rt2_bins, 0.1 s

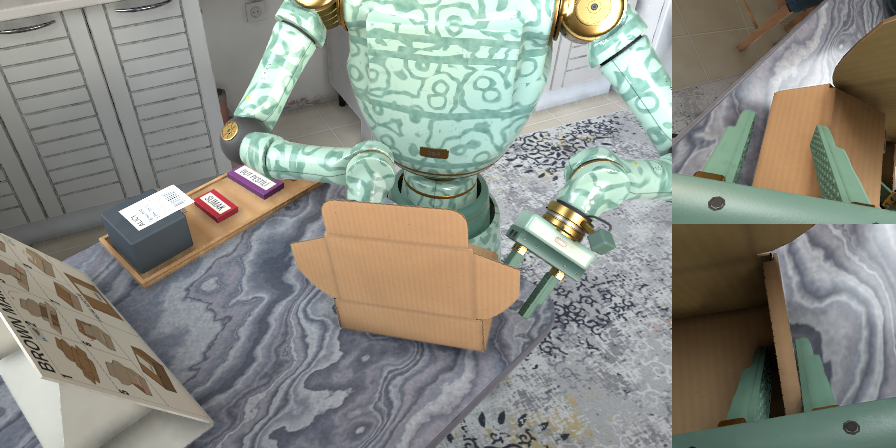R 551 -68 22, 57 -1 -82, -4 -100 -1, 21. L 566 176 91, 60 -43 -67, -3 -85 52, 47. Base. Camera 1196 123 752, -72 -24 -65, -27 96 -5

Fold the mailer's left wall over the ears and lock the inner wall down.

0 128 128 128 128 128 128 216 128 128 128 128 128 128 136 128 128 128
